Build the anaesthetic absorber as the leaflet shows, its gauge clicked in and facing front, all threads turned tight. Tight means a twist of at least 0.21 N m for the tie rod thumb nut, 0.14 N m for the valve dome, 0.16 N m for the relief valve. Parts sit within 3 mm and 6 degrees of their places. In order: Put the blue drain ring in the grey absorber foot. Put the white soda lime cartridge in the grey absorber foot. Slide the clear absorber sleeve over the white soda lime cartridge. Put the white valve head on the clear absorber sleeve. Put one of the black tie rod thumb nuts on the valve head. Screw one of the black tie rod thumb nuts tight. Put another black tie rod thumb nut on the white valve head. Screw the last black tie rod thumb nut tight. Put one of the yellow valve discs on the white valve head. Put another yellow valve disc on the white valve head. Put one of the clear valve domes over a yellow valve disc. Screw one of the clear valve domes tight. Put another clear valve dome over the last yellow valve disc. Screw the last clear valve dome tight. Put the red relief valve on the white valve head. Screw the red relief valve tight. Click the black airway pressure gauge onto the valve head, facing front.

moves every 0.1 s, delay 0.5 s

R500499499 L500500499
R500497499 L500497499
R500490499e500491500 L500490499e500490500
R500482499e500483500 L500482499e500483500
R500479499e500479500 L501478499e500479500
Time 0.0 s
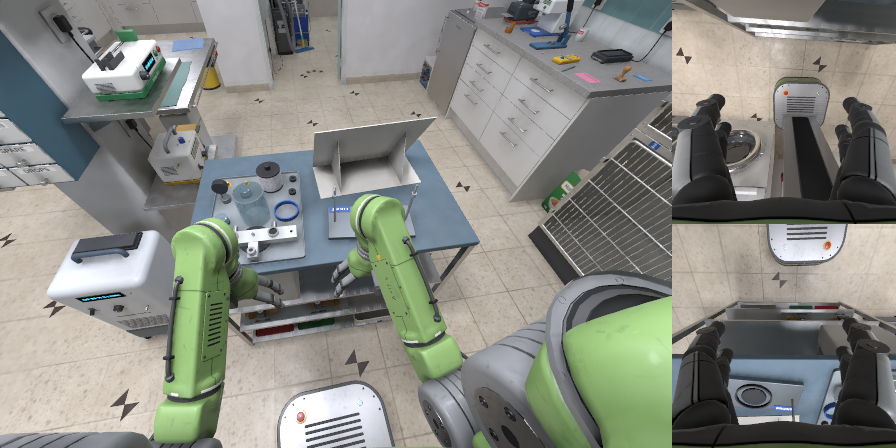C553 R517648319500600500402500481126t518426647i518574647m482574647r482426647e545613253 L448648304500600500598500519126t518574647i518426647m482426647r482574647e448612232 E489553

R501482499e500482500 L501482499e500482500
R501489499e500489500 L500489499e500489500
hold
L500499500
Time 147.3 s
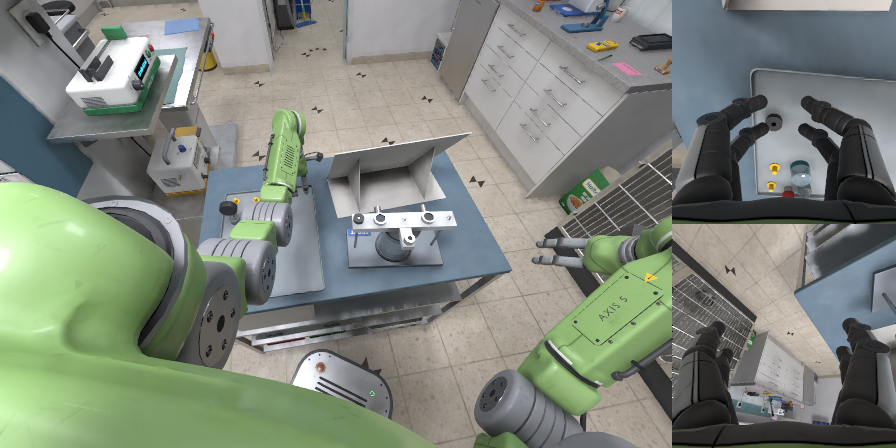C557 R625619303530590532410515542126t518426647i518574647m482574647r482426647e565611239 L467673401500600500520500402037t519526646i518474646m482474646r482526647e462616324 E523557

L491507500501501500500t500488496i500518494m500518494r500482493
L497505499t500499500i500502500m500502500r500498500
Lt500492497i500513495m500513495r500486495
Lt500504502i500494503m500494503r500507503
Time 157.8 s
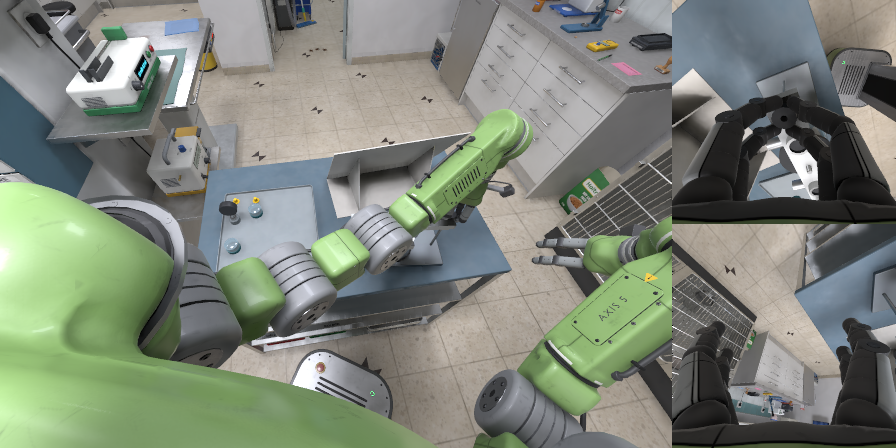C557 R625619303530590532410515542126t518426647i518574647m482574647r482426647e564611240 L576640349500600500465500406004t518510646i518491646m482490646r482510646e516598305 E523557

hold
L499501499500522500500
L499501499500545500500
L498501500500555500500
L498501500500556500500t500497499r500496499
L498501500500557500500
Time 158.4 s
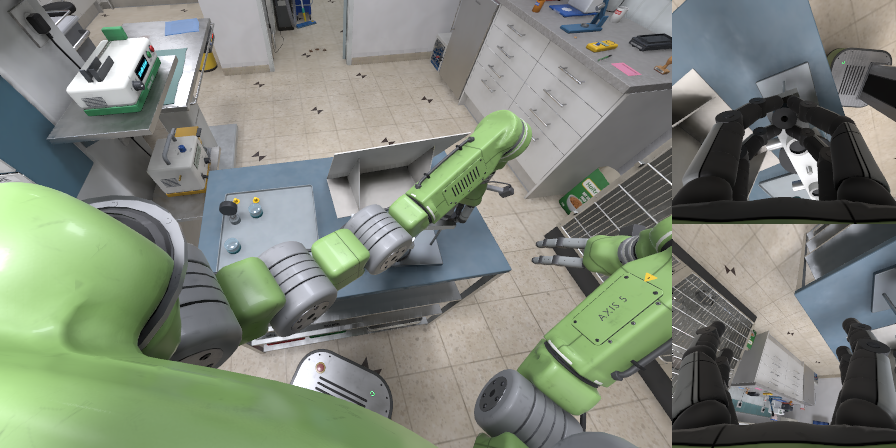C557 R625619303530590532410515542126t518426647i518574647m482574647r482426647e564611240 L577640349500600500465500406004t518511646i518491646m482490646r482510646e516598305 E523557

L498500500500557500500
L498501500500556500500
L498501500500556500500
L498500500500555500500
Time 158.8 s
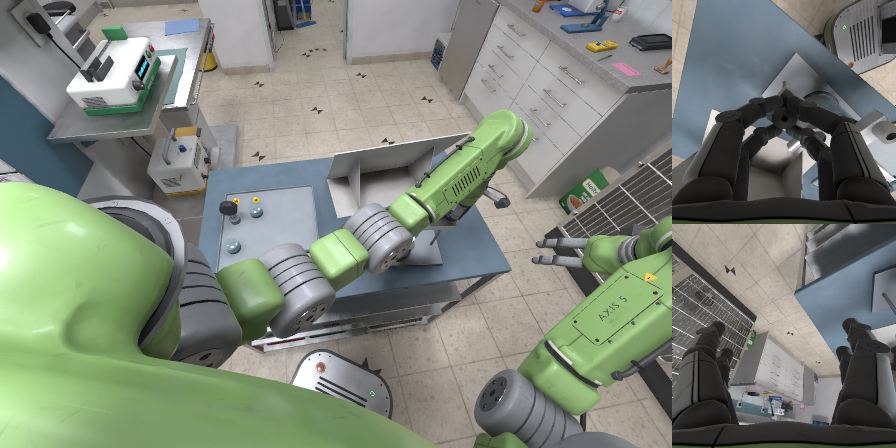C557 R625619303530590532410515542126t518426647i518574647m482574647r482426647e564611240 L577640349500600500418500442004t518510646i518491646m482491646r482510646e516597305 E523557

L498500500500556500500
L498500500501556500500
L498500500501555500500
L498500500500555500500
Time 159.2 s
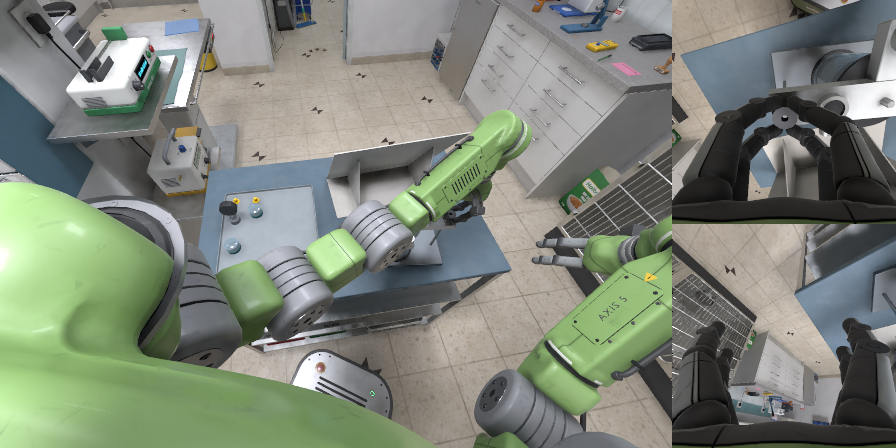C557 R625619303530590532410515542126t518426647i518574647m482574647r482426647e564611240 L577641349500600500402500520004t519510646i518490646m482492646r482510646e515594305 E523557

L498500500500556500500
L498500500500556500500
L498500500500555500500
L498500500500556500500t500499500r500495498
